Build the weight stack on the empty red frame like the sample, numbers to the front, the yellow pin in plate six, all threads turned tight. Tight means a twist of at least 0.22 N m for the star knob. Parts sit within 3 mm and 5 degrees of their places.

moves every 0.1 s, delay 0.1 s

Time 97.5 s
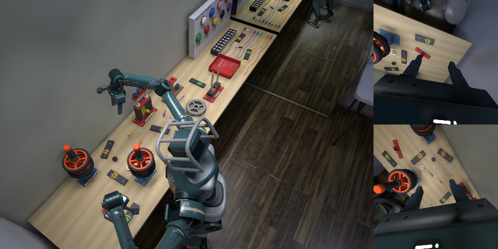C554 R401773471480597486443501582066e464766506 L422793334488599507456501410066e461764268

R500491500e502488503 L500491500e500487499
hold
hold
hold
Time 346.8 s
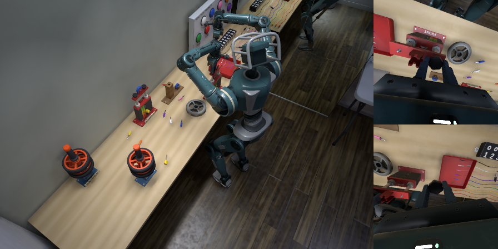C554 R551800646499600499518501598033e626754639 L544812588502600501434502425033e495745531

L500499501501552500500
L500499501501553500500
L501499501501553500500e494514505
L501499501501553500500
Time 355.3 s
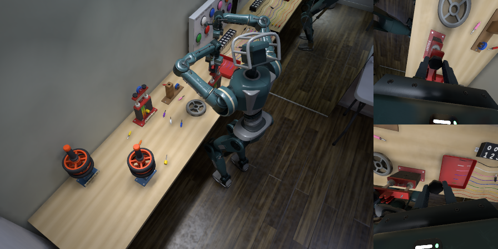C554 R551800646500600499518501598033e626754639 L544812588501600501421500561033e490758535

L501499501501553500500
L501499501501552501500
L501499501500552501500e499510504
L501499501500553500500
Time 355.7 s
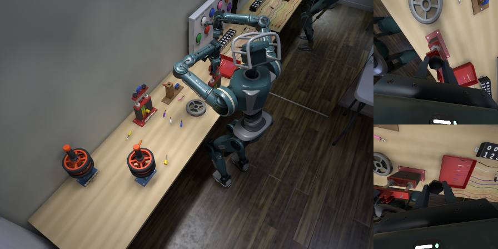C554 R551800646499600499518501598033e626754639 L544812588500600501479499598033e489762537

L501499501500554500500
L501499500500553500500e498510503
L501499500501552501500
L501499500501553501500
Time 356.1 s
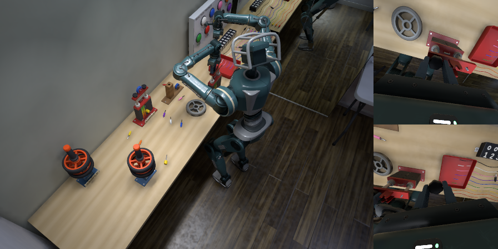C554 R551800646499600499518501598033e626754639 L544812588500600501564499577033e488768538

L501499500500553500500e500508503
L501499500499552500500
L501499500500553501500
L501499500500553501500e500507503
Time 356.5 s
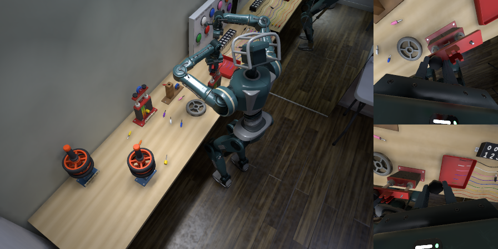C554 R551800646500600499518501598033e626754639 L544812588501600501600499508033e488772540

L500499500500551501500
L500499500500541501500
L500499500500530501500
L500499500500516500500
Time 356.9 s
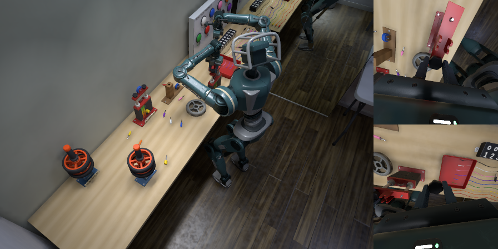C554 R551800646499600499518501598033e626754639 L544812588501600501585500447033e488775541

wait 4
L500498500
hold
hold
L500497500500500500510
L500497500500500500508
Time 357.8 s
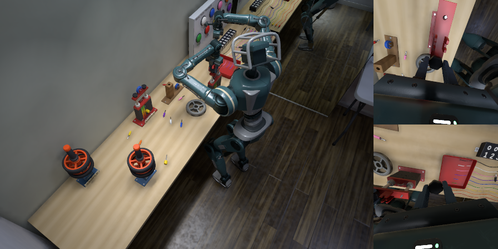C554 R551800646499600499518501598033e626754639 L544812588501600501583500444033e488776541

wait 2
L500501500
hold
L500501499500494500500
L500501499500484500500
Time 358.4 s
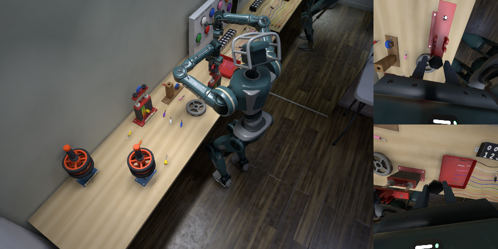C554 R551800646499600499518501598033e626754639 L544812588501600501583500445041e488775541

L500501500500470500500e499493497
L500500500500458500500
L500500500500450500500
L500500500501447499500e500490496
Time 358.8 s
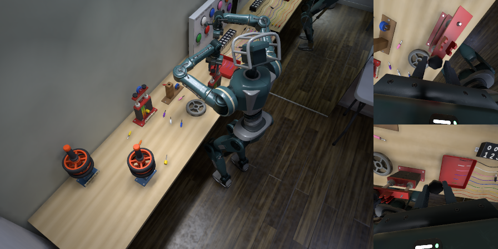C554 R551800646499600499518501598033e626754639 L544812588500600501600500493041e488772540

L500500500501448499500
L500500500500447499500
L500500500499448499500e501489497
L500500500500448500500
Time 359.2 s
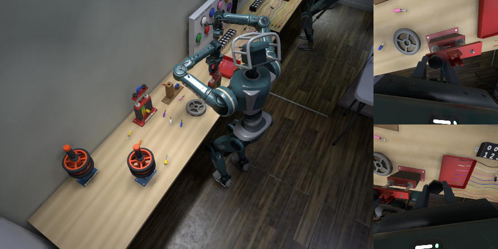C554 R551800646499600499518501598033e626754639 L544812588501600501574499567041e488768539

L500500500500447500500
L500500500500447499500
L500500500500448499500e502488496
L500500500500448500500
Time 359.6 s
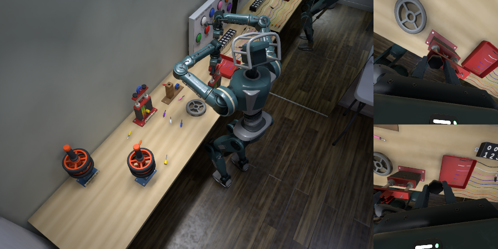C554 R551800646499600499518501598033e626754639 L544812588501600501504499600041e489763537

L500500500500447500500
L500500500500447499500e503488496
L500499500500447499500
L500499499500448499500e504486495
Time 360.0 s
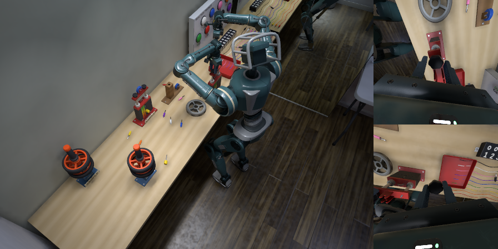C554 R551800646499600499518501598033e626754639 L544812588501600501431500572041e490758535

L500500500500447500500
L500500500500447500500
L501500500500447499500e506485495
L500500500500448499500
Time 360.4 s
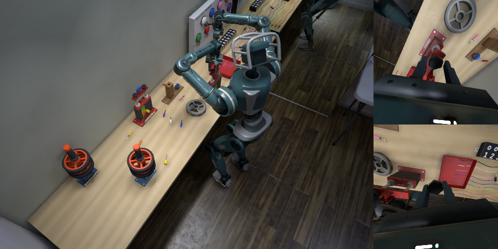C554 R551800646499600499518501598033e626754639 L544812588501600501400501500041e493751533

L500500500500448499500
L500500500500448499500e508484495
L500500500500447500500
L501500499500447500500
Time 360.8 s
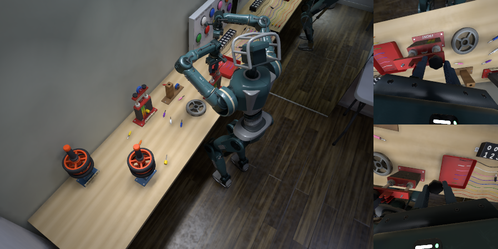C554 R551800646499600499518501598033e626754639 L544812588501600501430502429041e496744531

L500500499500447499500e511484494
L500500500500447499500
L500500501500454500500
L500500500500465500500
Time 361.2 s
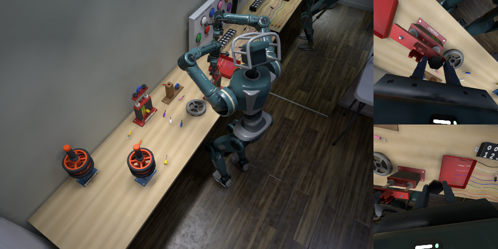C554 R551800646499600499518501598033e626754639 L544812588501600502502502400041e501738529

L500500500500477500500
L500500500500491500500
L500500500500498500500
hold
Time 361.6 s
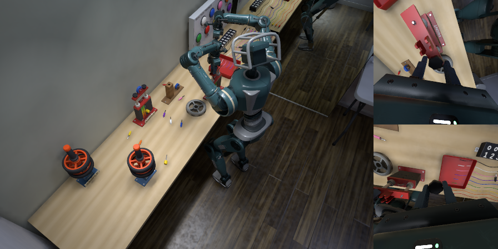C554 R551800646499600499518501598033e626754639 L544812588501600502530501405041e502736529

L500500500500500500486
hold
hold
hold
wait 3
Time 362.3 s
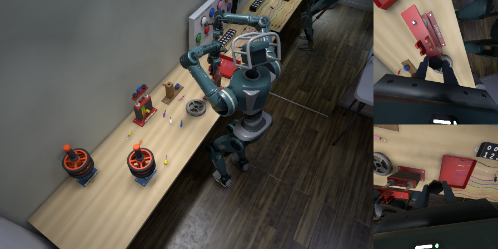C554 R551800646499600499518501598033e626754639 L544812588501600502530501405033e502736529

hold
L500500500500506500493e500500499
L500500500500517500504
L500500500500530500500
L500500500500543500500e489513504
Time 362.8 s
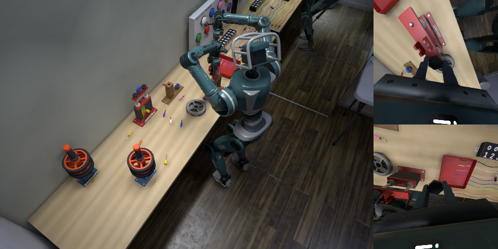C554 R552800646499600499518501598033e626754639 L544812588501600502513502401033e500739529

L500500500500550500500
L500500500500553500500
L500500500500553500500e490516505
L500500500500553500500
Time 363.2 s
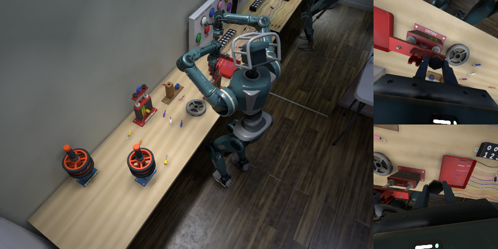C554 R551800646499600499518501598033e626754639 L544812588501600501441502419033e495746531

L500499500500552501500
L500499501500553501500e494513506
L500499501500553500500
L500499501500553500500
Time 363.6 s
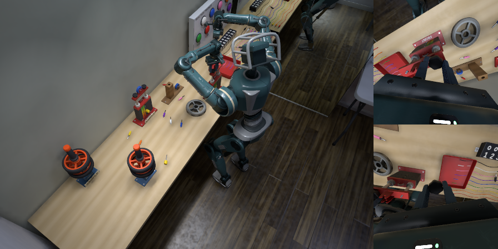C554 R551800646499600499518501598033e626754639 L544812588501600501401501486033e492752534

L501499501500552500500e496512504
L501499501501552500500
L501499501501553500500
L501499501500553500500e498511505
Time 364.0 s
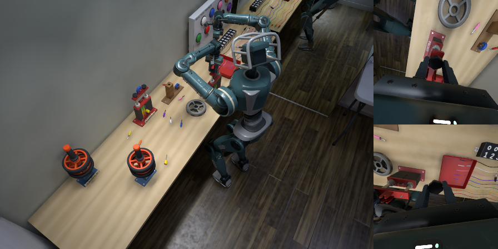C554 R551800646500600499518501598033e626754639 L544812588501600500415501553033e490757535

L501499501500553501500
L501499500501552500500
L501499500501553500500e498510503
L501499500500553500500
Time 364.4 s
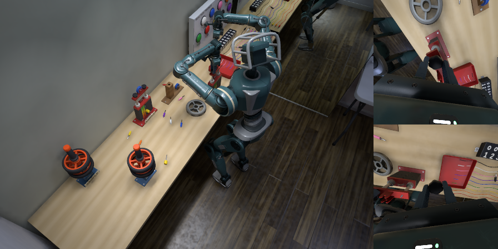C554 R551800646499600499518501598033e626754639 L544812588500600501479500598033e489763537

L501499500500554501500
L501499500500553500500e499509503
L501499500500553500500
L501499500500552500500
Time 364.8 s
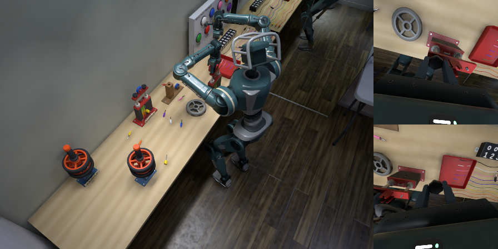C554 R551800646499600499518501598033e626754639 L544812588500600501564499576033e488768539

L501499500500553501500
L501499500500552501500e500506502
L501499500500552500500
L501499499500552500500e500495498
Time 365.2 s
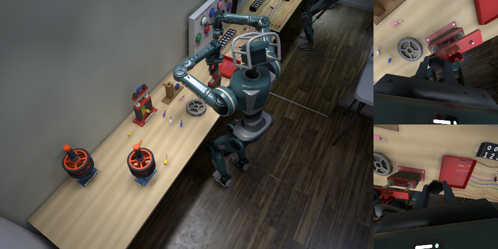C554 R551801646500600499518501598033e626754639 L544812588500600502600500508033e488773540

L500499499500548501500
L500499499500536501500
L500499500500523500500
hold
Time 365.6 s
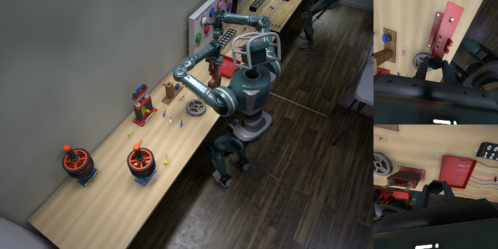C554 R551800647499600499518501598033e626754639 L544812588501600502585500447033e488773540

L500499500500502500500
hold
hold
L500499500500500500510
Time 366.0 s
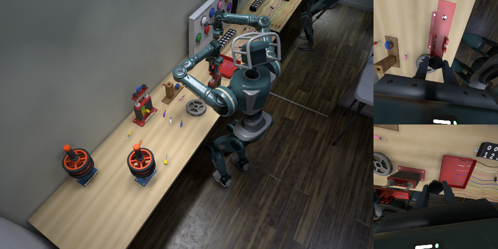C554 R551800646499600499518501598033e626754639 L544812588501600502582500443033e488773540

L500499500500500500508
hold
hold
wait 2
L500501499500494500500e501495499
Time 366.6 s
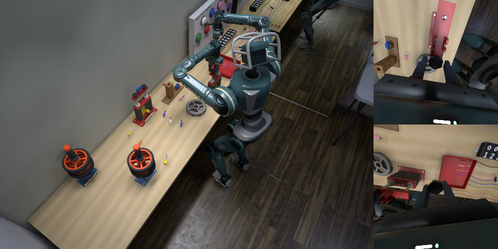C554 R551800646499600499518501598033e626754639 L544812588501600502582500443041e488773540

L500501500500484500500
L500500500499471500500
L500500500499459499500
L500500500500453499500e500490496
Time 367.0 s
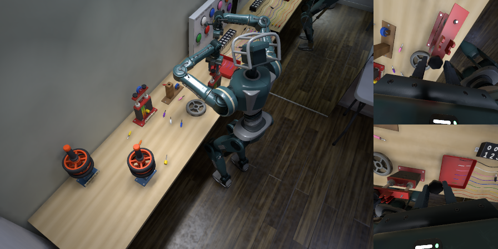C554 R551800646499600499518501598033e626754639 L544812588501600501596500473041e488771540

L500500500500449499500
L500500499500449499500
L500500500500449499500e501489496
L500500500500450499500
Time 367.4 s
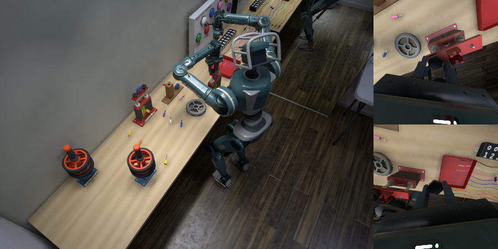C554 R551800646499600499518501598033e626754639 L544812588501600502583498555041e488766537

L500500500500450499500
L500500500500450499500e503488497
L500500500499449499500
L500499500499449499500
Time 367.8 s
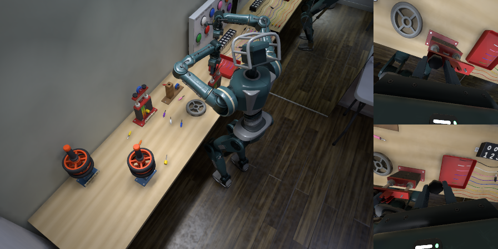C554 R551800646499600499518501598033e626754639 L544812588502600502531497595041e489762536

L500500500500449499500e503488496
L500500500500450499500
L500500500500450499500
L500500500500450499500e505486496
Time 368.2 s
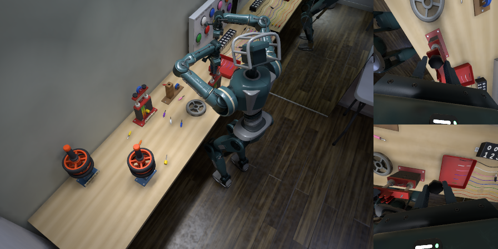C554 R551800646499600499518501598033e626754639 L544812588502600503448499585041e490756534

L500500500500449499500
L500500500499449499500e507485496
L500500500499449499500
L500499500500450499500
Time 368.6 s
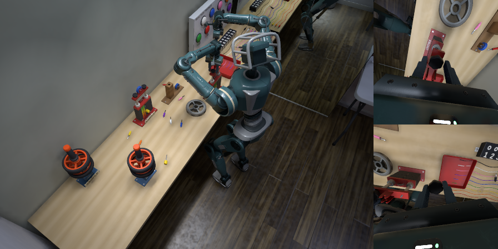C554 R552800646500600499518501598033e626754639 L544812588501600502403501524041e493749532

L500500500500450499500e508485495
L500500500500449499500
L500500500500449499500
L500500500500456499500e510485496
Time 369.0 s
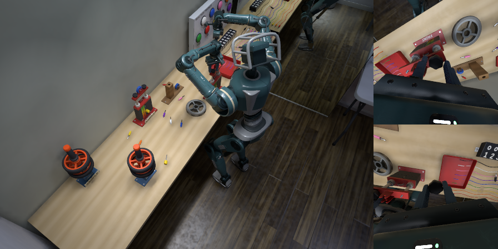C554 R551800646499600499518501598033e626754639 L544812588501600503409502458041e496745531

L500500500499466500500
L500500500500478500500
L500500500
hold
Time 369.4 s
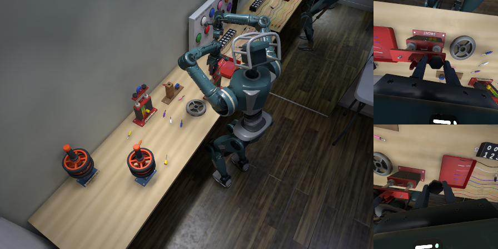C554 R552800646499600499518501598033e626754639 L544812588500600503436502423041e499740529

L500500500500500500500
L500500500500500500486
hold
hold
hold
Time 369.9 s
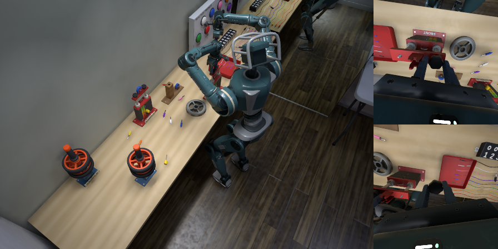C554 R551800646499600499518501598033e626754639 L544812588500600503437502423033e499739529

hold
hold
L501500500500505500500
L501500500500515500500
L501500500500527500500
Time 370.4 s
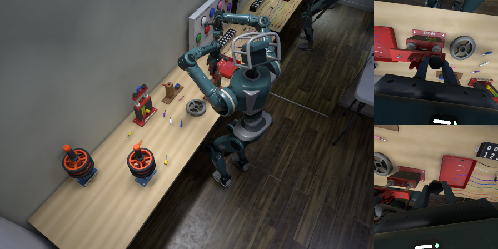C554 R551800646499600499518501598033e626754639 L544812588500600503434502425033e499740529

L501500500500538500500e493511503
L501500500500545501500
L501500500500548501500
L501500500500548501500e492514505
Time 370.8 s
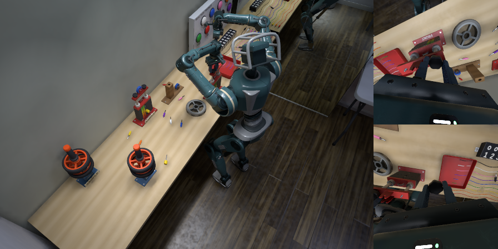C554 R551800646500600499518501598033e626754639 L544812588501600503405502468033e496745531

L501500500500548501500
L501500500500547501500
L501499500500548500500e495513504
L501499500500547500500
